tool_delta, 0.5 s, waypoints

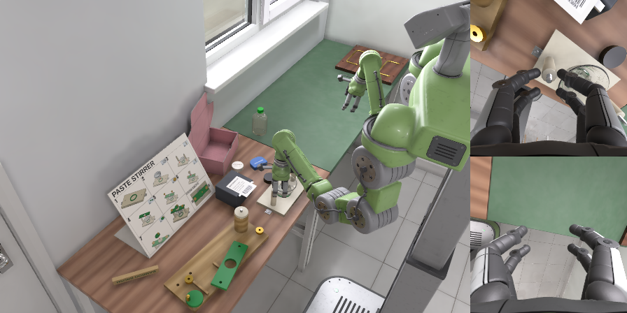R 501 1006 1491, -7 94 33, 28 -30 91, 66, tips 19 -41 147, 18 41 147, -18 41 147, -18 -41 146. L 176 1175 1117, 0 100 0, 5 0 100, 25, tips 18 21 147, 18 -21 147, -18 -22 147, -18 21 147. Base. Camera 1275, 0 67 75, 100 0 0

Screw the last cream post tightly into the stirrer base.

R500500500500500500499t500500500i500500500m500500500r500500500 L500503499500500480478t500478491i500531486m500531486r500470487 B500500500
